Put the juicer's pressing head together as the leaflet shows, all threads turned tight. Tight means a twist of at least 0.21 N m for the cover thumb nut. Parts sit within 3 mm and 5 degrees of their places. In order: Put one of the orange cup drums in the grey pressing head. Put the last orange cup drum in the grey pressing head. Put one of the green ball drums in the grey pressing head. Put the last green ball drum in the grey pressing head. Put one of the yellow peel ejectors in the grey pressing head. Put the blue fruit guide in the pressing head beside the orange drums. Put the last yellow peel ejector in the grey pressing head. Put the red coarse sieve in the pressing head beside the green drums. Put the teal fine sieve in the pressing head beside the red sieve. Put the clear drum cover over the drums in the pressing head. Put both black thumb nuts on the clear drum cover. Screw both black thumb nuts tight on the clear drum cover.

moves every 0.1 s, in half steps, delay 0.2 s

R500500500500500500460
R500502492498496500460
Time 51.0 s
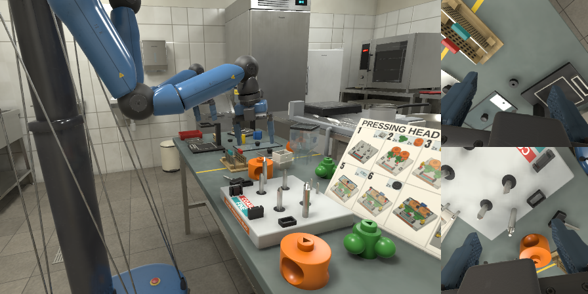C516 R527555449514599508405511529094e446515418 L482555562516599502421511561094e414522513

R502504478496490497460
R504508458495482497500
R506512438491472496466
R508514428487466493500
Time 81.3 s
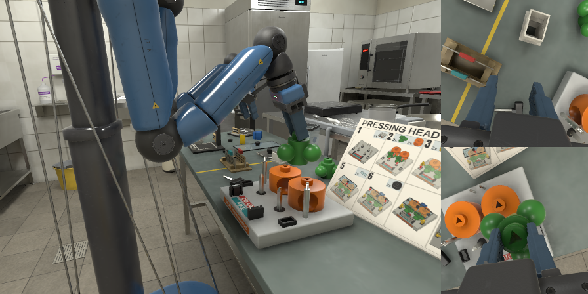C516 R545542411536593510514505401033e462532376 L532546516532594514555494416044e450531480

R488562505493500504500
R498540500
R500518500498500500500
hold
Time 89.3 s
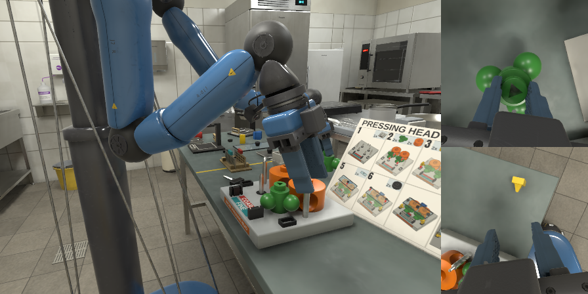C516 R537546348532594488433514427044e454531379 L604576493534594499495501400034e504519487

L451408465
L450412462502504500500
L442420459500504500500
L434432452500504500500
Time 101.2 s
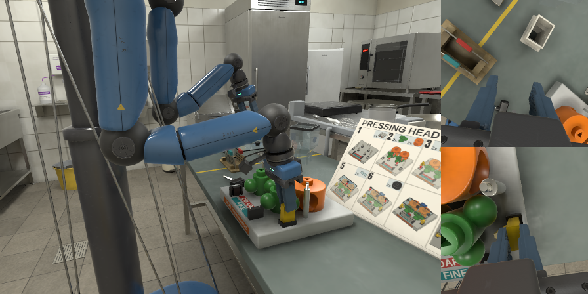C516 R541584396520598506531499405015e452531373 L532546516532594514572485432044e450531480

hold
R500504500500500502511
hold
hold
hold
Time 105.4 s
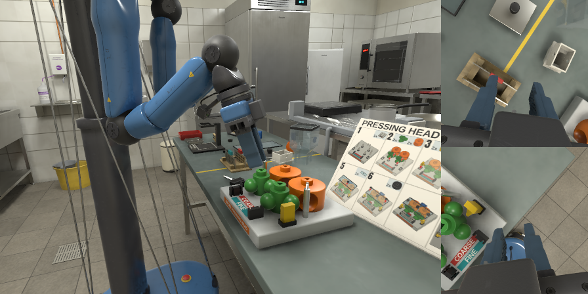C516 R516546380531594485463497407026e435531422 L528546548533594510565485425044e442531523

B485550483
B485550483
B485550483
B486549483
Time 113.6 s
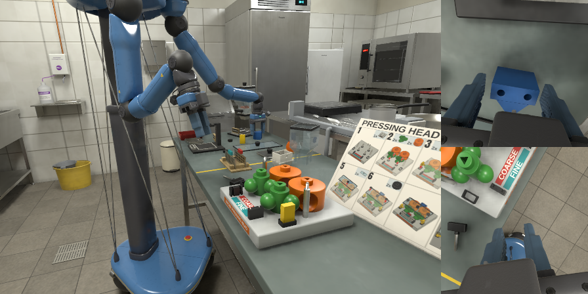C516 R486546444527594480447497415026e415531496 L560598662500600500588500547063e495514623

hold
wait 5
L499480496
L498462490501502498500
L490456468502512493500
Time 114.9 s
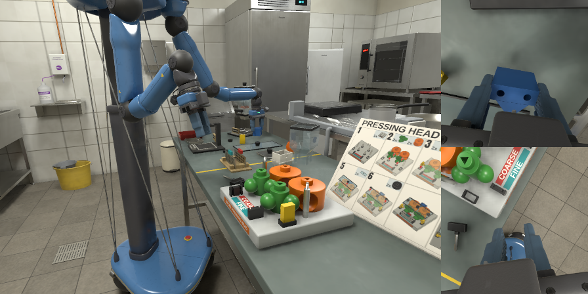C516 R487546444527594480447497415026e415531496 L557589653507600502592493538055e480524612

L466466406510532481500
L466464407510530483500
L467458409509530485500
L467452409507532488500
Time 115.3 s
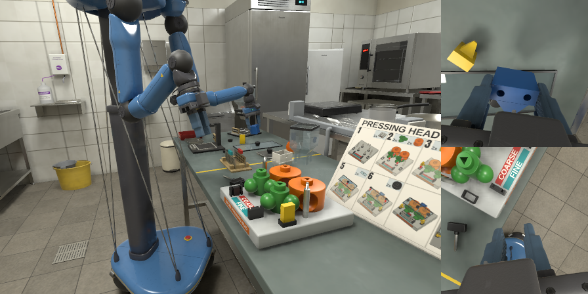C516 R486546444527594480447497415026e415531496 L550582635520598505596479517055e464530602

L467448411508532490500
L472448421506528492500
L475452432503526495500
L481462449501520498500
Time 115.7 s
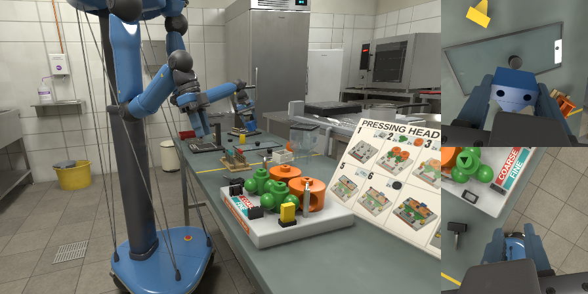C516 R486546444527594480447497415026e415531496 L542570613532595506595469490055e446531595

L489474466502512500500
L496486483500508500500
L499496494
L500500500500500500500
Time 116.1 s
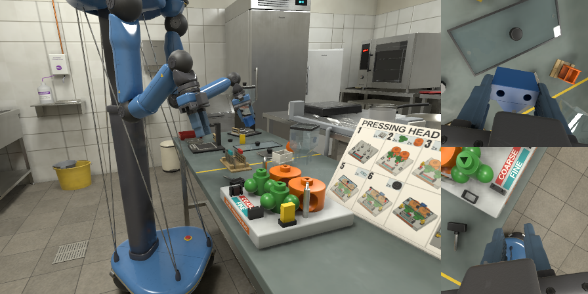C516 R486546444527594480447497415026e415531496 L538562603534594503592468478055e442531595

L500500500
hold
B503493495
B510481485
B517467474
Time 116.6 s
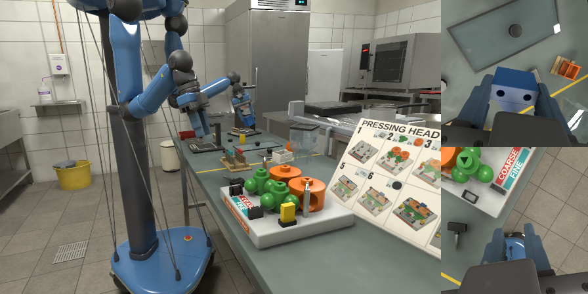C516 R486546444527594480447497415026e415531496 L538562603534594503592468477055e442531595

B522458466
B523454463
B522457465
B517466472
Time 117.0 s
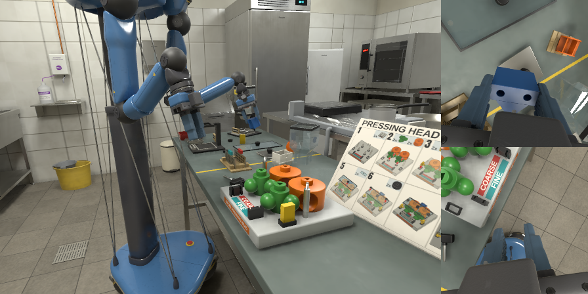C516 R482545427526594477441497419026e414531483 L545563582534594500590467471055e448531579

B510480483
B504492493
B506492491
B515481480
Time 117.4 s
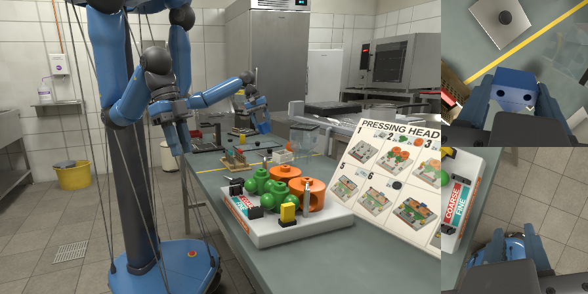C516 R474547401524594477434498425026e412531466 L551562549534594499587468462055e455531559

B525467469
B530458464
B531457463
B526463468
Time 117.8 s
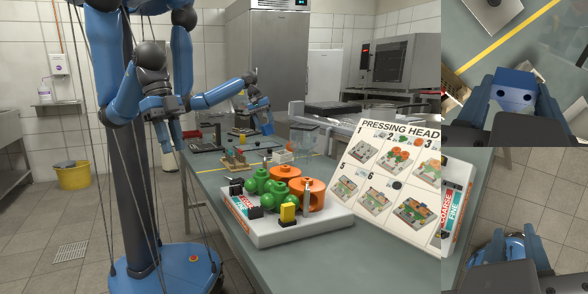C516 R470544395523594473430496429026e411531458 L554563539534594494585467459055e459531548

B519474477
B508488489
hold
hold
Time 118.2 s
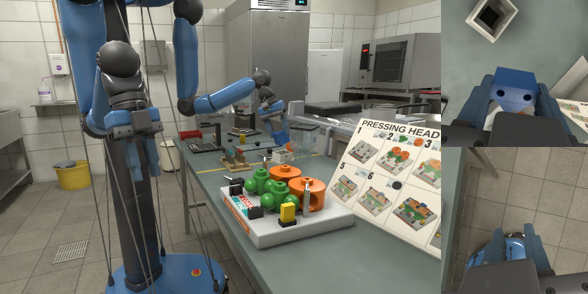C516 R462548364520594474424498436026e409531439 L560562499533594494580469450055e466531524

hold
hold
hold
hold
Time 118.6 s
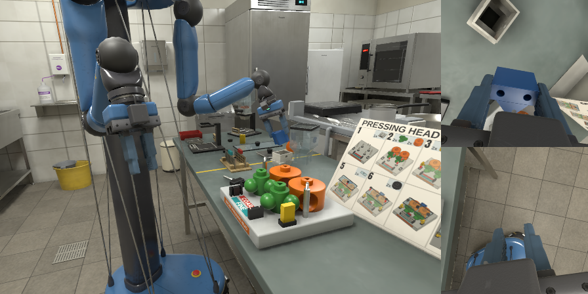C516 R461545368520594472423497436026e409531439 L559562503533594492580467450055e466531524

hold
hold
hold
L501484494500504500500
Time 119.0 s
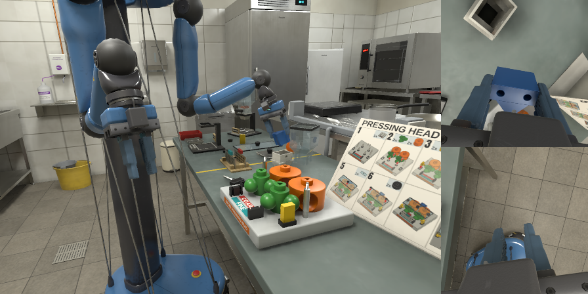C516 R461546366520594473423498436026e409531439 L559562501533594493580468450055e466531524

L503464482503508501500
L509444466504514502500
L512434452504518502500
L518438434504522502500
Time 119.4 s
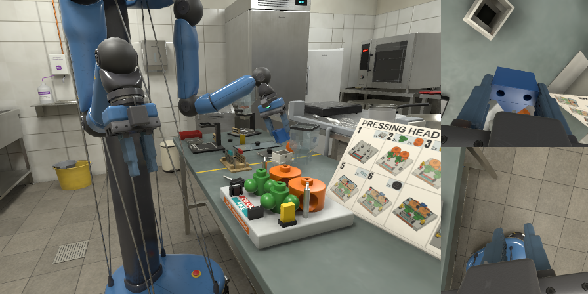C516 R461546367520594472423497436026e409531439 L560557499532594492578469446055e471531523

L522450422501524502500
L524468411500522500500
L525484404500522500500
L525492401500522500500
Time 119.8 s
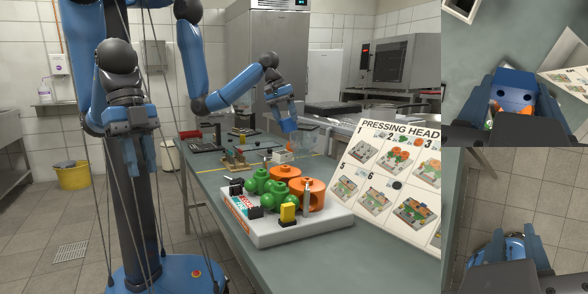C516 R461546366520594472423497436026e409531439 L564545484530595489568471433055e485530516

L525498401497522499500
L526510403500522500500
L525522409502524503500
L520542419508524509500
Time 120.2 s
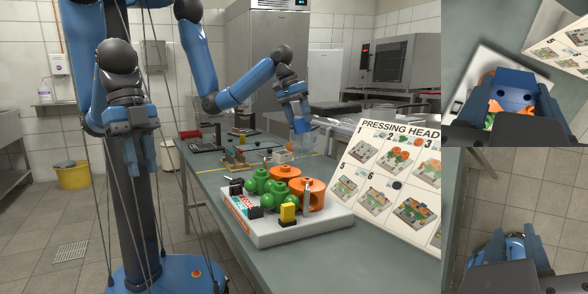C516 R461546366520594472423497436026e409531439 L569544465528595485558471424055e494528509

L515562434513524513500
L509578454515522516500
L505584473517520520500
L499580484516518518500
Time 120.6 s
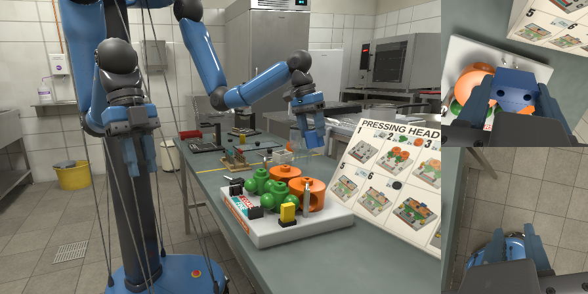C516 R461546366520594472423497436026e409531439 L574555445517598488543482412055e504522497

L498566489512514516500
L498548494509510514500
L500530496505506508500
L501512497502504503500
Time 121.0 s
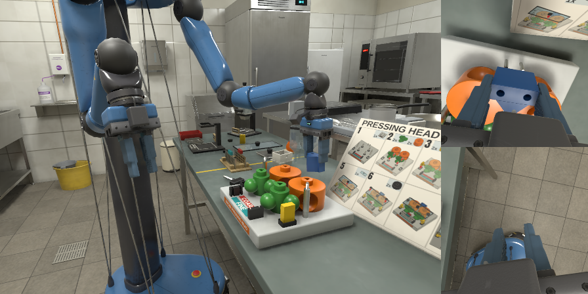C516 R461546366520594472423497436026e409531439 L574570442504600497534496406055e509518493

L500502500
hold
hold
L499508498
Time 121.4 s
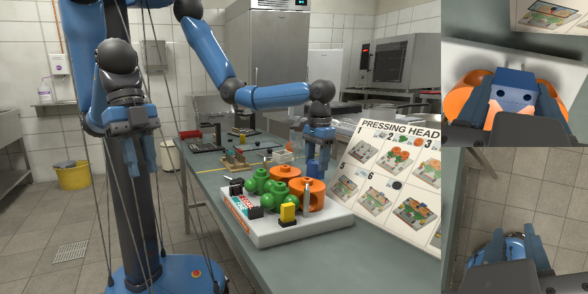C516 R461546366520594472423497436026e409531439 L574574441500600500531500405055e512516491

L496516498500498500500
L496516498
L497516499
L500518500
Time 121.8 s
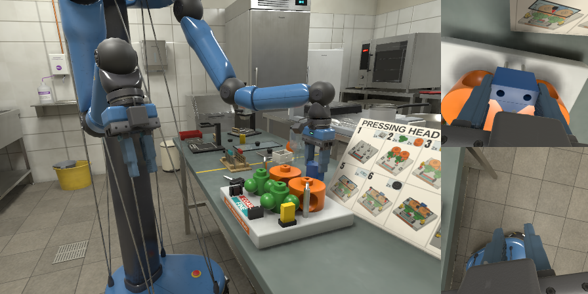C516 R461546366520594472423497436026e409531439 L574576441500600500531500405055e511516491

L500522500
L500530500
L500536500
L500530500
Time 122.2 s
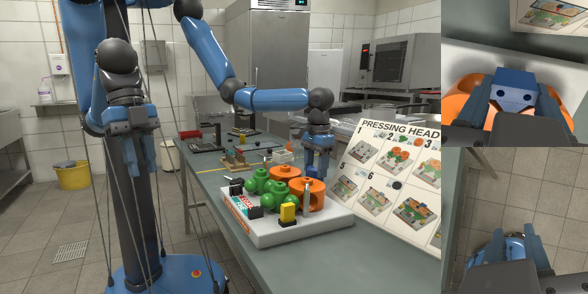C516 R461546366520594472423497436026e409531439 L574581440500600500531500405055e512516490

L500520500
L500510500
hold
hold
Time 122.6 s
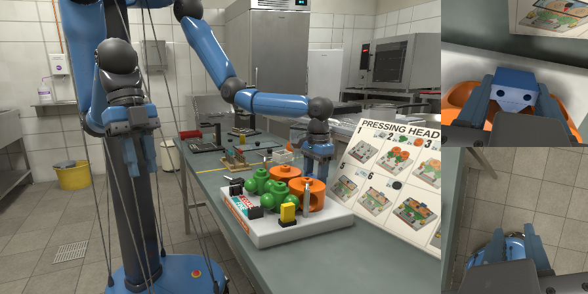C516 R461546366520594472423497436026e409531439 L574587440500600500531500405055e512515490

L498500501500500500510
L498500501500500500508
hold
hold
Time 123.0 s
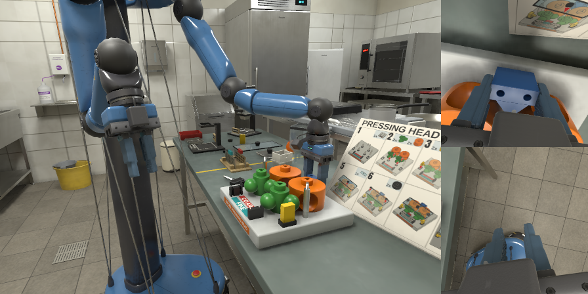C516 R461546366520594472423497436026e409531439 L574587440500600500531500405055e512515490

hold
L500500500
L500490500
L500472500
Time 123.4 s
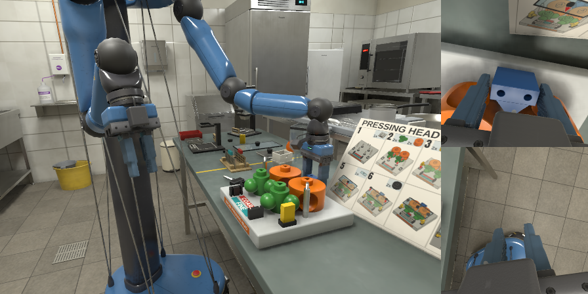C516 R461546366520594472423497436026e409531439 L574587440500600500531500405063e512516490

L500454507498500497487
L499436517493498488500
L492436543491494482500
L482454573490492480500
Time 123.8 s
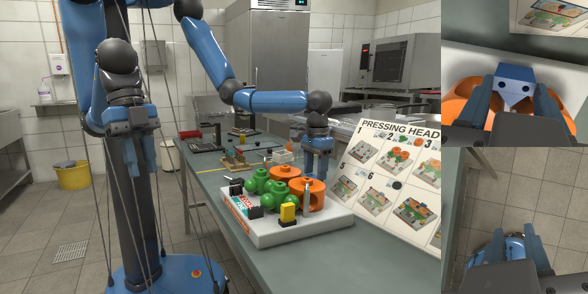C516 R461546366520594472423497436026e409531439 L574580441502600498531498405050e511517491

L478476592490492480500
L476490598492492484500
L475498599495492484500
L475500599496490486500
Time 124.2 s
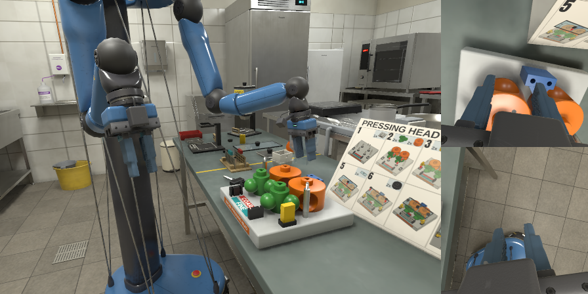C516 R461546366520594472423497436026e409531439 L570571457517598491535485408050e497526505

L475500591495492489500
L478498582495492489500
L484500565496494490500
L488500545498496494500
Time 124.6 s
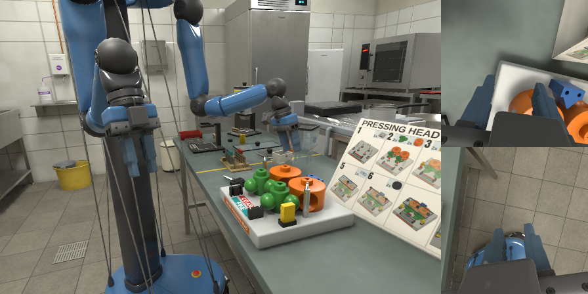C516 R461546366520594472423497436026e409531439 L564571480529595488540477411050e476531520

L494500525
hold
hold
hold
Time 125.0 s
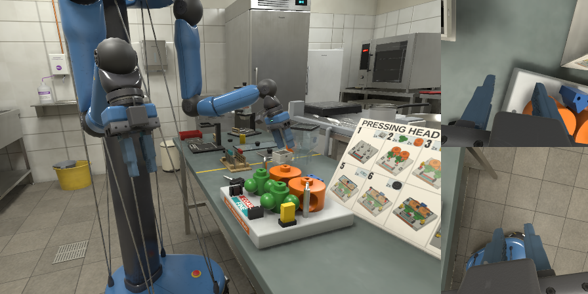C516 R461546366520594472423497436026e409531439 L562571486531594487541475412050e471531523

hold
L498500501499500498500 B499500503
B495502512
B490504526
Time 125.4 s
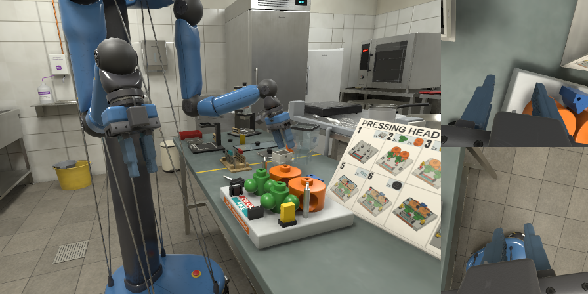C516 R461546367520594472423497436026e409531439 L562571487532594487541474412050e471531523

B484506539
B479508550
B476509560
B473510567
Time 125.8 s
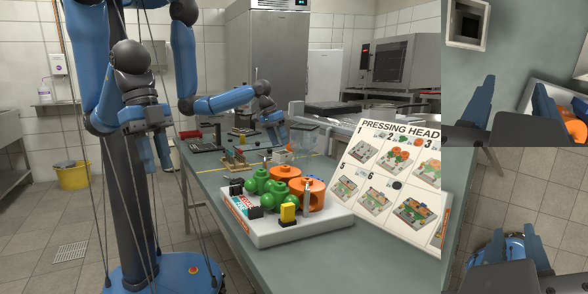C516 R471547376523594475431497428026e410531442 L558571507533594491550475417050e462531533

L498498501 B471510571
B470511573
B471510573
B472510569
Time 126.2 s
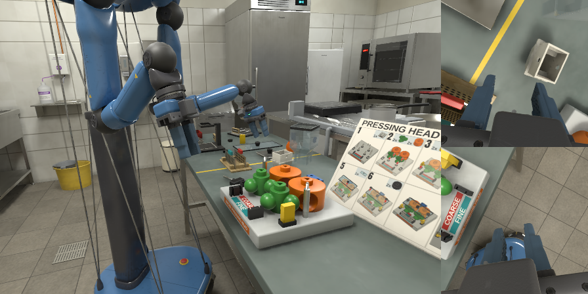C516 R485546399528594480448497415026e412531450 L541571545534594498567474430050e443531550

B474509564
B478508555
B482507546
B487505534
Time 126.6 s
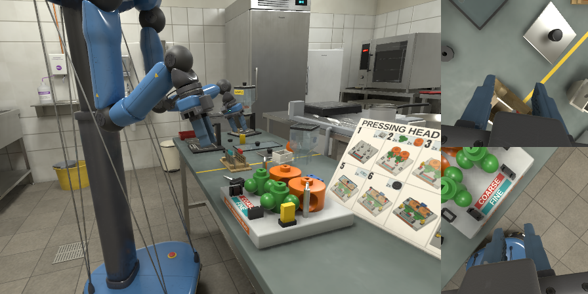C516 R493546422531594486466497406026e411531458 L519571576534594505579474445050e422531561

B492503521
hold
hold
hold
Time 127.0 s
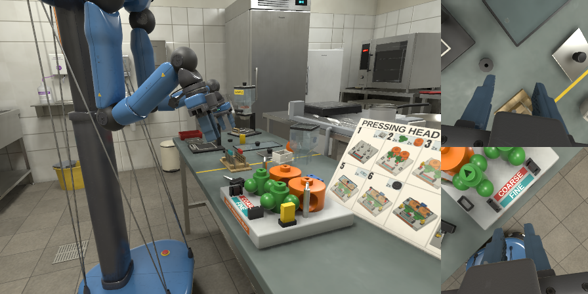C516 R494546430532594488473497404026e411531460 L510571586534594507583474450050e414531564

hold
hold
hold
L505502518502498502500
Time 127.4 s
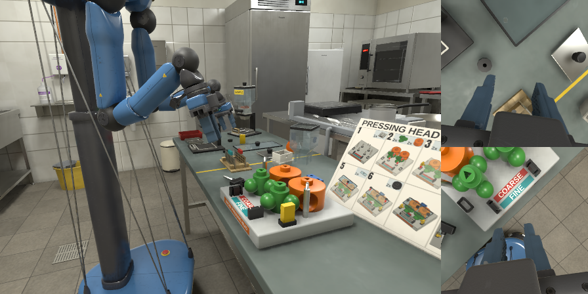C516 R495546429532594488472497404026e411531460 L511571585534594507583474450050e415531564

L515506537504496504500
L528510559508494508500
L535516579512490510500
L539516591512488510500
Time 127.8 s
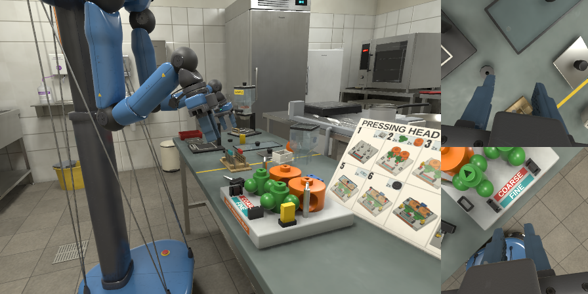C516 R495546429532594488472497404026e411531460 L514572593530595511585479452050e421531566

L539516595512488510500
L539516595514490510500
L539516593514490510500
L535512583514490510500
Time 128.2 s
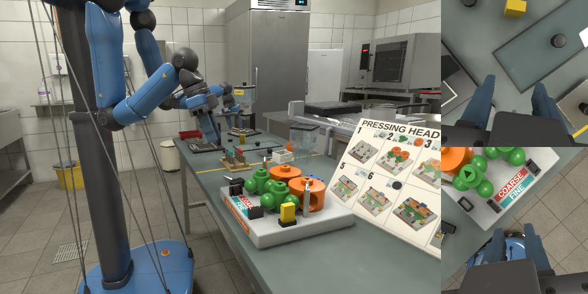C516 R495546429532594488472497404026e411531460 L523576614521595522590490458050e436529572

L530510571512490508500
L522508553508494504500
L513504534506496502500
L506502514
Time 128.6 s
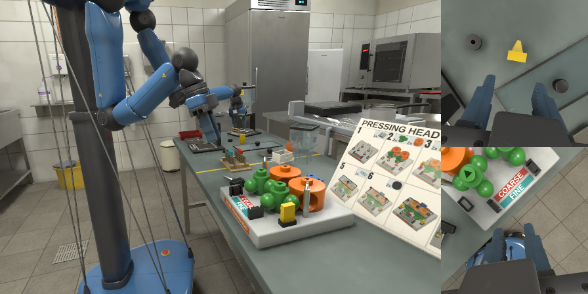C516 R495546429532594488472497404026e411531460 L530579630513594530593499464050e449524579

hold
L500498498
L500498500
L500502500
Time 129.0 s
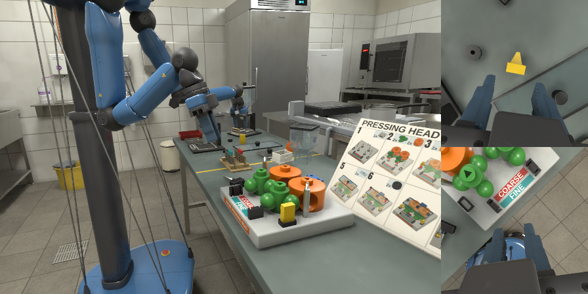C516 R495546429532594488472497404026e411531460 L530579632512594532593500464050e450523580

L502514504
L504528508
L508544514500502500500
L509556518
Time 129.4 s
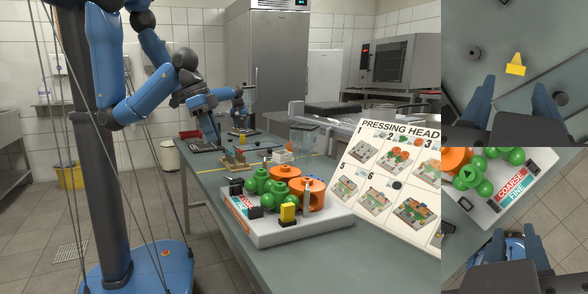C516 R495546429532594488472497404026e411531460 L531582632512594532593500464050e450523580

L509552516
L506542512
L504530510
L502522508
